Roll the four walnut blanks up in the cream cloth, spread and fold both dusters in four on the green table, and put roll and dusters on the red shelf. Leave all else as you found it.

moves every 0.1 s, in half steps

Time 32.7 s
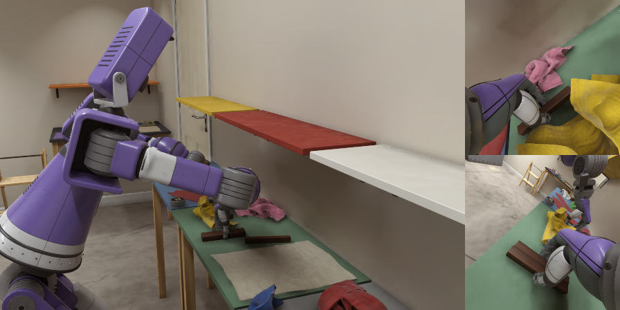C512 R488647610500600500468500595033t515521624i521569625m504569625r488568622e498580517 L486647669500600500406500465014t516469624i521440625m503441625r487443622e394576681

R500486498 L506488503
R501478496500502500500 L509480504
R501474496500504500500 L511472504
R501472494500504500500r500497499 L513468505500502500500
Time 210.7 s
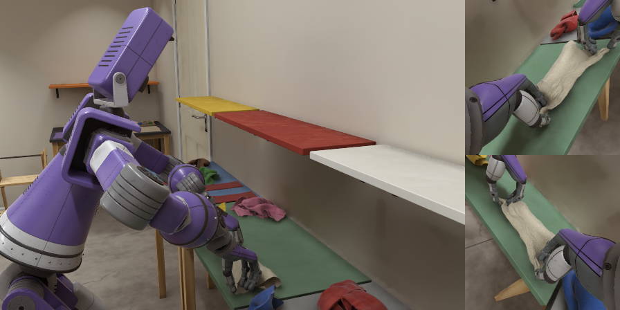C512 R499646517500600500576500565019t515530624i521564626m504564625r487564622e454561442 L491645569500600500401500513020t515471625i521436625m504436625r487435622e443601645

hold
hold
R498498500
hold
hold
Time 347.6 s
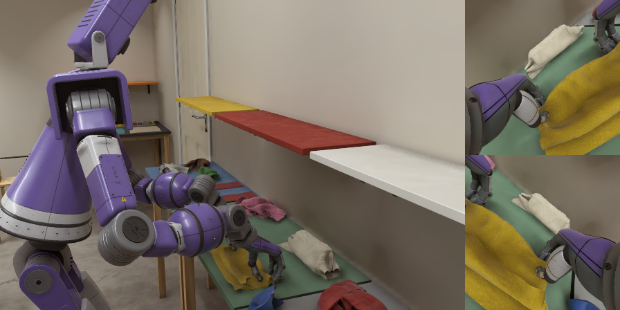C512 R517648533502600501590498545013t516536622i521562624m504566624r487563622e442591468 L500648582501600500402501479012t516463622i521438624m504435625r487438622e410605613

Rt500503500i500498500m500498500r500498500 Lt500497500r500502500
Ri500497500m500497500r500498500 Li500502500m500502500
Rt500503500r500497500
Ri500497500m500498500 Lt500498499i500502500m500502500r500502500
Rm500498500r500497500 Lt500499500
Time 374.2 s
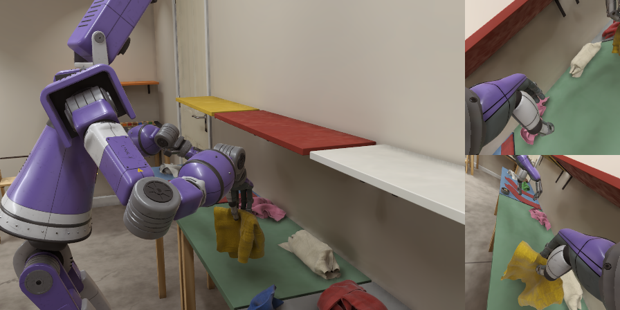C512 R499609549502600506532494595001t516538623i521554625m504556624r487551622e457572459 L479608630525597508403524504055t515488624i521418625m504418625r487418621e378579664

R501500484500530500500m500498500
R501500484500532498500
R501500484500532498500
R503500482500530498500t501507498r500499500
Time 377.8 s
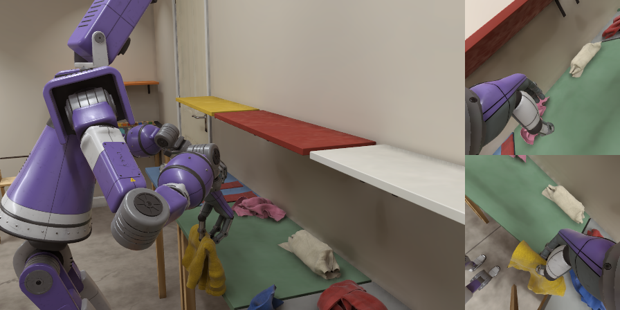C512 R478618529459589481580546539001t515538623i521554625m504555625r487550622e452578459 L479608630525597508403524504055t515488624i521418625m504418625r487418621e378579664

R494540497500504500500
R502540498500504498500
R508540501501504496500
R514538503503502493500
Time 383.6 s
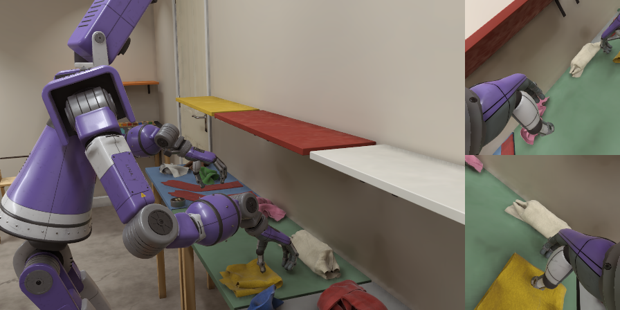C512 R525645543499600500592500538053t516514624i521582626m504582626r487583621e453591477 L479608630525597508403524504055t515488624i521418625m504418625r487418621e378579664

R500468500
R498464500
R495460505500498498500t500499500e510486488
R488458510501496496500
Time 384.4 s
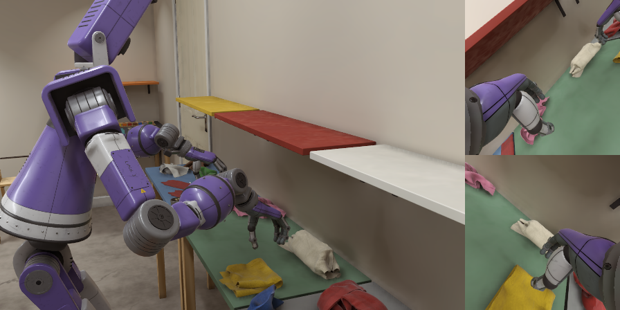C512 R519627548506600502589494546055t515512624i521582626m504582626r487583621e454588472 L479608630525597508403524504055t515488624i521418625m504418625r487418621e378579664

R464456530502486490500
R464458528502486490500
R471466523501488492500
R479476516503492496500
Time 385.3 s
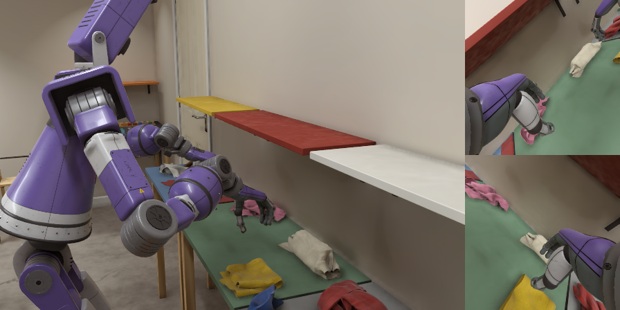C512 R511618554513599505583487555055t515512624i521582626m504582626r488583621e453587471 L479608630525597508403524504055t515488624i521418625m504418625r487418621e378579664

L512514523497494504500
L522524537497492506500t500495500i500505500m500505500r500505500
L528530546497490507500t500496500i500505500m500505500r500505500
L529534550495488507500t500496500
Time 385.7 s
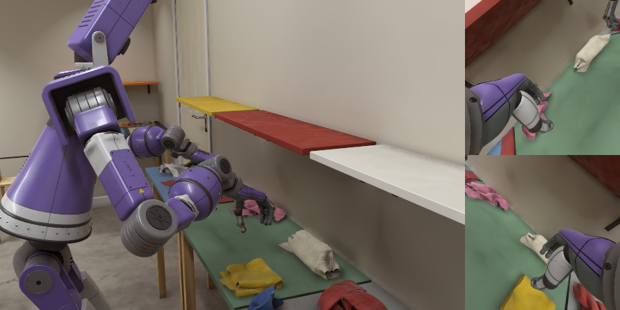C512 R511618554512599505583487555055t515512624i521582626m504582626r488583621e453587471 L483613638520598507402520498044t515483624i521425625m504424625r487424621e381580664

L529534550495488507500t500498500i500501500m500501500r500502500
L530534548495488507500t500494499i500503500m500502499
L530534546497488507500t500499500i499500500m500501500
L533538543497486507500t500496500i500503500m500502500
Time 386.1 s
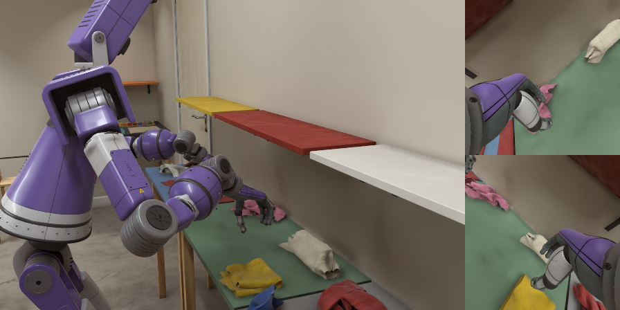C512 R511618554512599505583487555055t515512624i521582626m504582626r488583621e453587471 L489620648514599504402515488036t515478624i521428625m504427625r487426621e386581663

L533540541497486507500t500501500i500499500m500500501
L538544538495486507500
L538544534496486509500m500499500
L537546531496484509500
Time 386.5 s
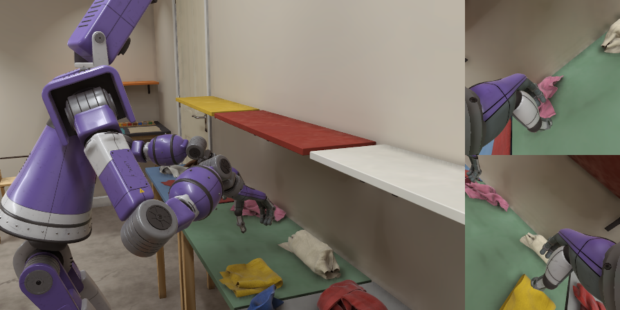C512 R511618554512599505583487555055t515512624i521582626m504582626r488583621e453587471 L495628655509600502403509479037t515479624i521427625m504427626r487426621e394585660

L535544531496484509500
L530536524499488506500
L523526517499492504500
L511514508
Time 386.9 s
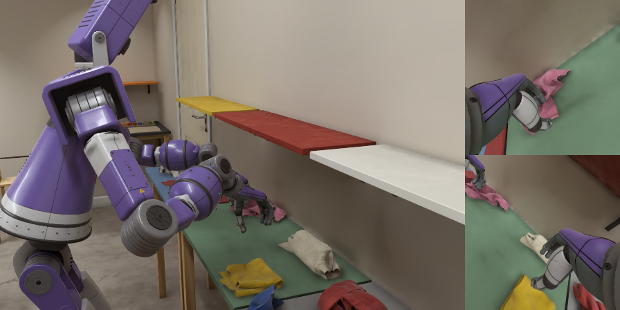C512 R511618554512599505583487555055t515512624i521582626m504582626r488583621e453587471 L502637661502600500405502469038t515479624i521427625m504426625r487426621e403587655

L504504503
hold
hold
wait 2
L500504502m500501500r500501500
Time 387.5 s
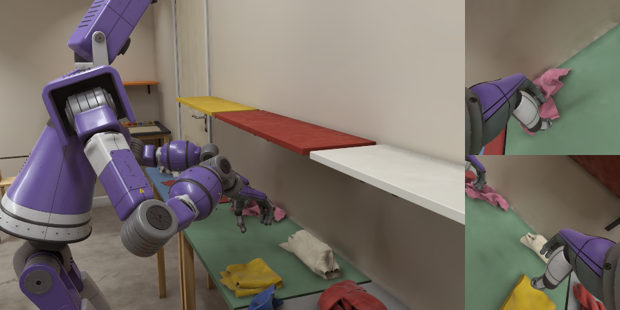C512 R511618554512599505583487555055t515512624i521582626m504582626r488583621e453587471 L503638661502600500405502469038t515479624i521427625m504426625r487426621e404587655

L500510500
L502518498
L502522498
L502522498500500498500
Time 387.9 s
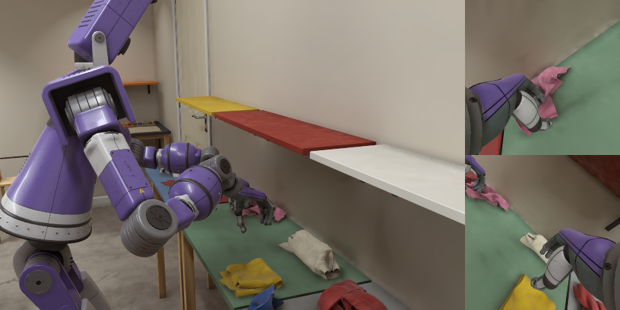C512 R511618554512599505583487555055t515512624i521582626m504582626r488583621e453587471 L503641662502600500405502469037t515479624i521427625m504427625r487427621e404587654

L502522498
L502524498
L502524500
L502520500
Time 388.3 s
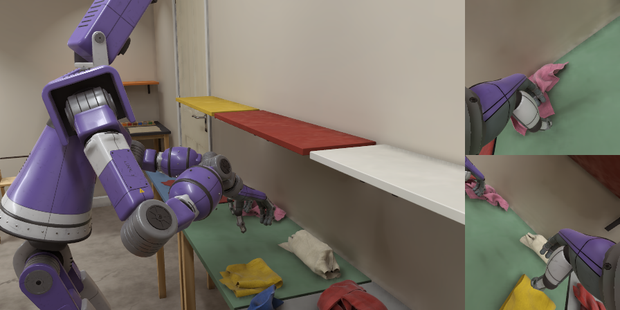C512 R511618554512599505583487555055t515512624i521582626m504582626r488583621e453587471 L504646661503600500405503469037t515479624i521427625m504427625r487427621e405589652

L500512500
L500506500
Lr500499500
L500504500m500499500
L500504500500500500500
hold
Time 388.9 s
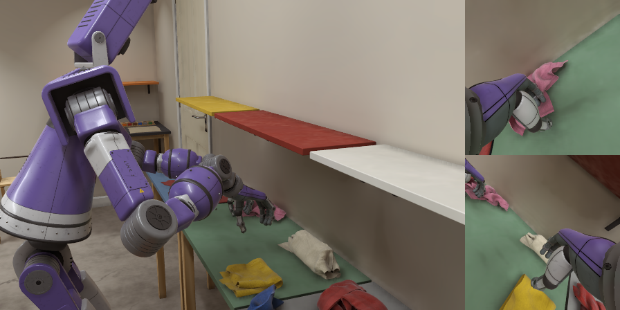C512 R511618554512599505583487555055t515512624i521582626m504582626r488583621e453587471 L504648661503600501405503469037t515479624i521427625m504427625r487427621e405589652

Lt500498500i500502500m500502500r500502501
L498504500t500496500i500504500m500505500r500504500
Li500504500r500505500
Lt500496500i500504500m500504500r500504500
L498506500500498498500t500496500i500504500
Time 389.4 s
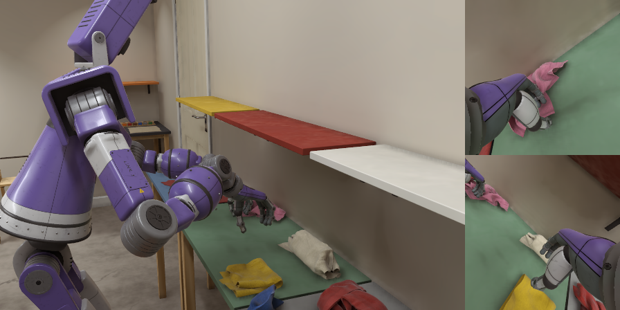C512 R511618554512599505583487555055t515512624i521582626m504582626r488583621e453587471 L504648661503600501405503469030t515477624i521431625m504432625r487432621e405589652

hold
L498506500500500498500t500499500i500500501r500503500
L498508500t501494499i500502499m500502499r500506500
Lt501490498i500505499m500503499
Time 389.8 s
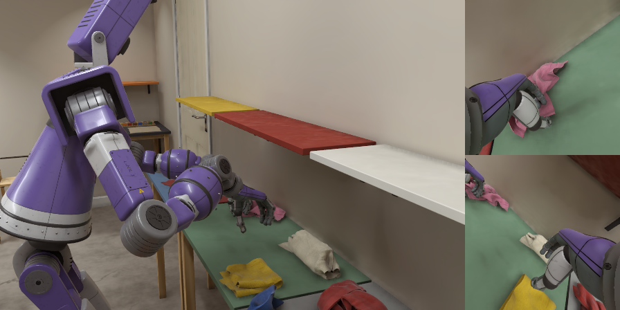C512 R511618554512599505583487555055t515512624i521582626m504582626r488583621e453587471 L504647661505600501405505468027t515476624i521433626m504434625r487435622e404590652

Lt501488497i500506498m500504499
Lt501491498r500502500
Lt500495499m500502500r500502500
Lt500499500i500501500
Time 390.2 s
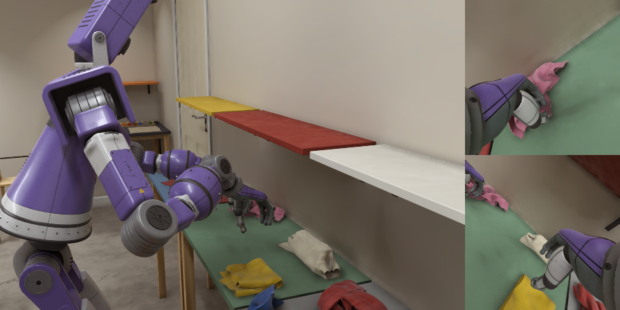C512 R511618554512599505583487555055t515512624i521582626m504582626r488583621e453587471 L504648661505600501405505468012t516465622i521439624m504437624r487439622e404590651

Lt500501501r500502500
Lt500503502i500499501
Lt500504502m500500501r500502500
Lm500501501r500502500
Lr500502500
Lt499504501
L498504500500500500500t499506501i500498501m500498501r500497500
L500502500500500498500t499509501i500494501m500494501r500491500
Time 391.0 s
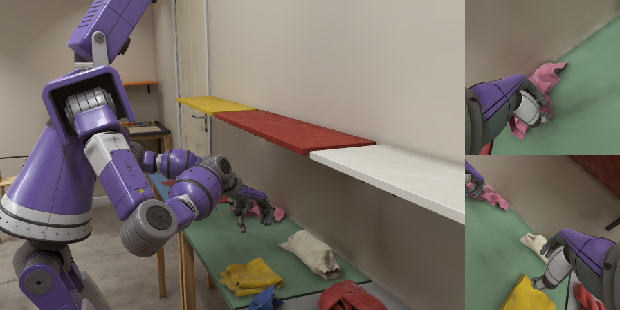C512 R511618554512599505583487555055t515512624i521582626m504582626r488583621e453587471 L504648661505600502405506468014t516467623i521438625m504439625r487442622e404590651

Lt499510501i500492500m500491500r500488500
L500500500500500498500t500509501i500493500m500492500
L502500498500500498500t500508501m500495500r500494500
L502500500501500496500t500507501
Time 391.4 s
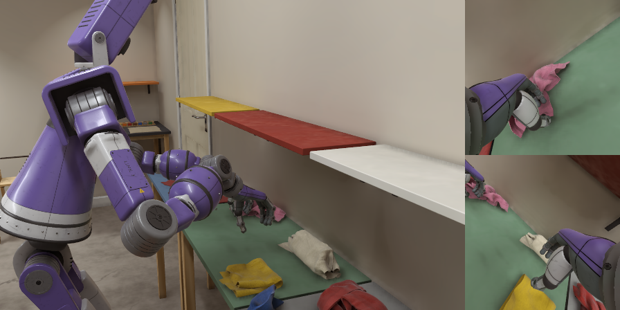C512 R511618554512599505583487555055t515512624i521582626m504582626r488583621e453587471 L504647661507600502405507468029t515474624i521430625m504430625r487431622e403590651

Lt500506501
L500500500
Lt500505500
Lt500504500
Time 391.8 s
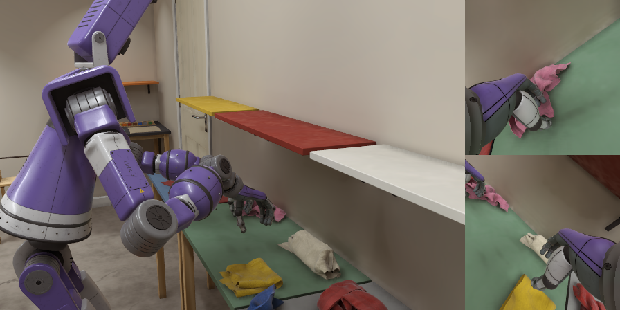C512 R511618554512599505583487555055t515512624i521582626m504582626r488583621e453587471 L505647661508600502406508468035t515479625i521429625m504429625r487429622e403590651

hold
L500504500t500501500
L500506500
L498508500t501499500
L498510500502500498500
Lt501498501
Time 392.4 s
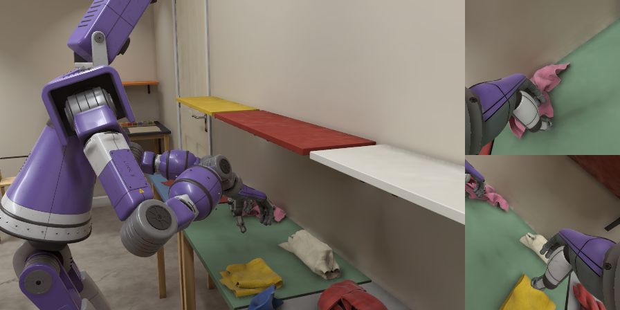C512 R511618554513599505583487555055t515512624i521582626m504582626r488583621e453587471 L504647661509600503406509468036t515480624i521429625m504429625r487429622e403590651

hold
Lt501498501
L500512500t501497500
Lt500495500i500503500m500503500r500503500
L498514500500500498500t500492499i500505500m500505500r500505500
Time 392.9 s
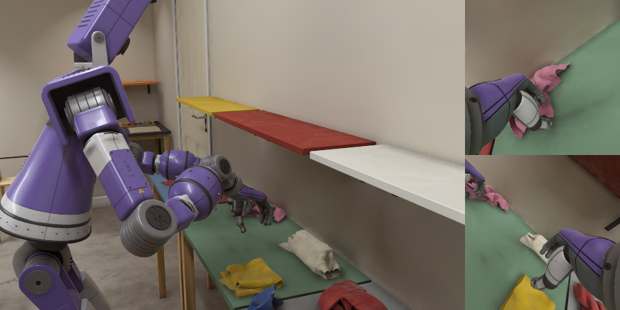C512 R511618554512599505583487555055t515512624i521582626m504582626r488583621e453587471 L504647661509600503406509468035t515479625i521430625m504429625r487429622e403590651

L498514500501500496500i500505500m500505500r500505500
L496516501503500493500i500505500m500505500r500505500
L496518501504500491500
L494520501504500491500t501495500
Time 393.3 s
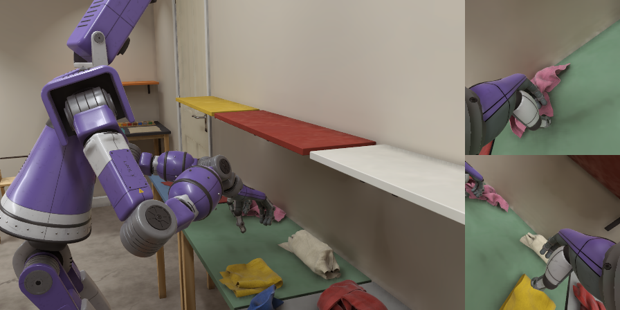C512 R511618554513599505583487555055t515512624i521582626m504582626r488583621e453587471 L504647661513599504406513469023t514474624i521436625m504436625r487436622e401591651

L494522499504500491500t501496500
L494522499503500493500
Li500503499m500501499r500506500
L498522502t500497499i500506498m500503499
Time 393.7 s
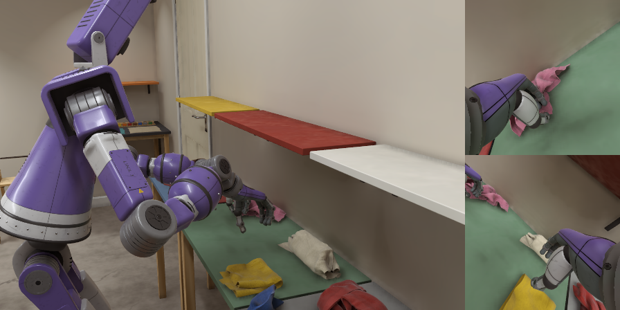C512 R511618554513599505583487555055t515512624i521582626m504582626r488583621e453587471 L503647661517598505407518469015t515466623i521437625m504436625r487437622e398592650

L498520502500498498500t501495499i500507498m500504499r500505500
hold
Lr500501500
Li500501500m500501500r500502500
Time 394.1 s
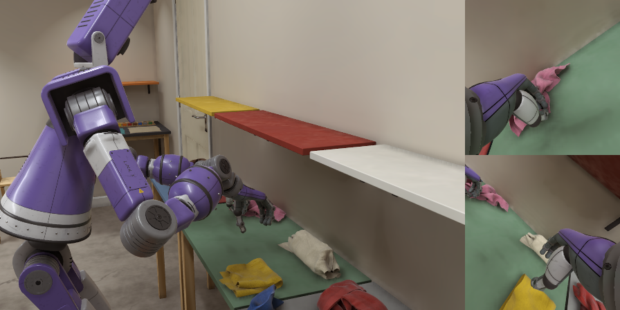C512 R511618554513599505583487555055t515512624i521582626m504582626r488583621e453587471 L503648661518598505407519469003t516460620i521444623m504440624r487442622e398593649

Lt499504502i500500501
Lt499507503i500499501r500502500
Lt499506503
L498514502500500502500t499503502i500502500m500502501r500502500
L498514502499500504500t500502501m500502500
L498514502499500506500t500501501i500503499m500502500r500502500
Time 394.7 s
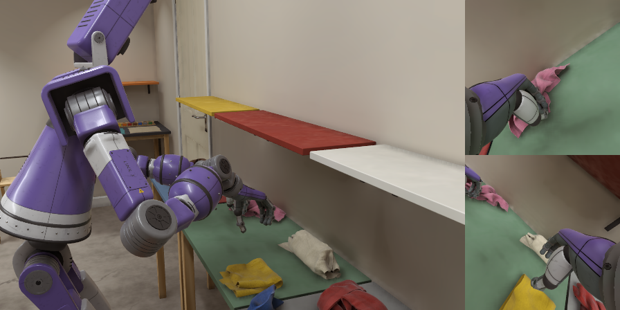C512 R511618554513599505583487555055t515512624i521582626m504582626r488583621e453587471 L503648661518598505407519469000t516458621i521445624m504442624r487445622e398593649

L498514502499500508500i500503499m500502500r500502500
L498514500499500508500
L496514499499500508500m500502500
L496514499499500508500t500500501r500501500
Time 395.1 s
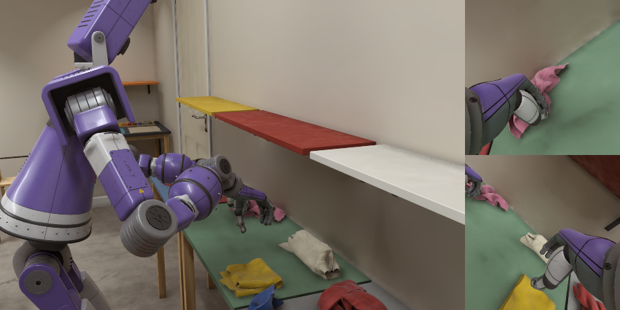C512 R511618554513599505583487555055t515512624i521582626m504582626r488583621e453587471 L504648661515599505406515469000t516458621i521446624m504443624r487446622e400592650

Lm500502500
Li500503500r500502500
Lm500502500
Lt500499500i499504499m500503500
L494516501r500502499
L494516499
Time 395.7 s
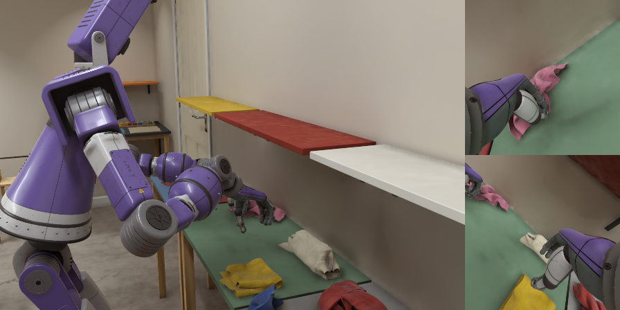C512 R511618554512599505583487555055t515512624i521582626m504582626r488583621e453587471 L504648661513599504406514469000t516458622i521447624m504444625r487448622e400592650

L491516496499500504500i500504499
L488516490499502504500t500498500
L485516481497504504500
L484516475497506504500m500503499r500501500
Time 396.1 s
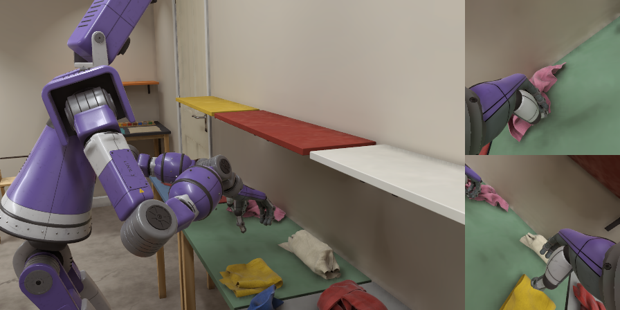C512 R511618554512599505583487555055t515512624i521582626m504582626r488583621e453587471 L502648659513599504405513471000t516458622i521447625m504444625r487449621e399592650

L483516472499506504500t500498499
L483516472499506504500r500501500
L481516472499506504500e487500502
L481516472499506504500
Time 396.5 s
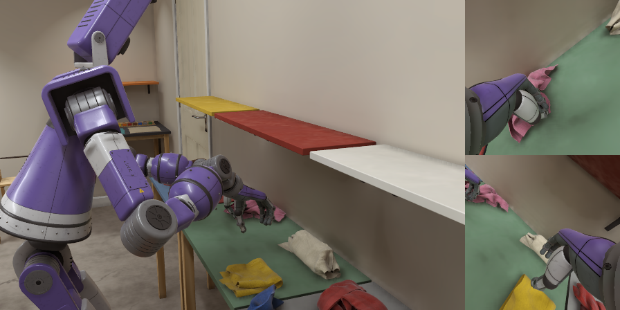C512 R511618554513599505583487555055t515512624i521582626m504582626r488583621e453587471 L500648653512599504404513475000t516458622i521447625m504445625r487450621e397592651

L483516472497508504500i500504499
L483516472497508504500
L483516472499506504500
L483518472499506504500
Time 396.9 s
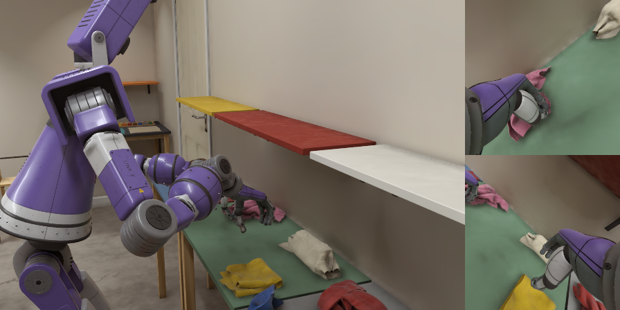C512 R511618554512599505583487555055t515512624i521582626m504582626r488583621e453587471 L497648648512599503403512479000t516459622i521448625m504445625r487451621e394592651

L484518475499506504500
L485518481
L490518488499502504500
hold
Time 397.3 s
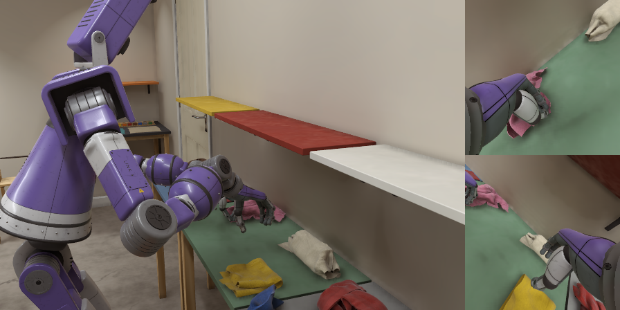C512 R511618554513599505583487555055t515512624i521582626m504582626r488583621e453587471 L496648646512599502402512482000t516459622i521448625m504445625r487451621e393593651

hold
L492518488
L489518482499498504500
L487518471499496504500
L487518463499494504500
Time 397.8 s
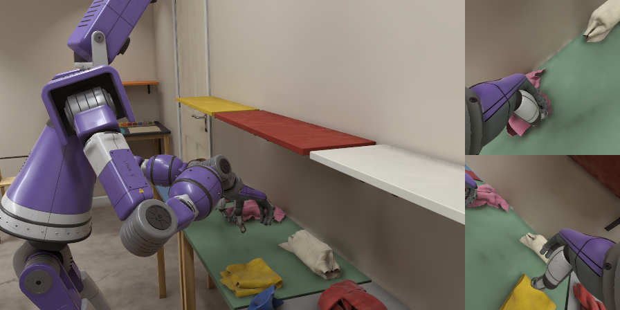C512 R511618554512599505583487555055t515512624i521582626m504582626r488583621e453587471 L495648643512599503403512480000t516459622i521448625m504445625r487451621e392594649

L485518461499494506500
L485518459499494506500
R502500500 L483518458499494504500
L483520458497492504500
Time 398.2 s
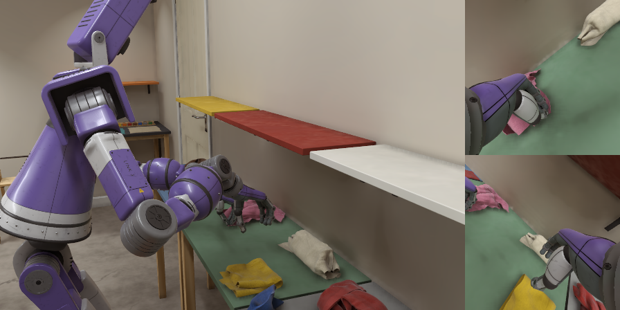C512 R511618554512599505583487555055t515512624i521582626m504582626r488583621e453587471 L493648635511599503404511476000t515459622i521448625m504445625r487451621e391597644

L485520461499494504500
L485520461499494506500
L485520459499494506500
L487520459499492504500
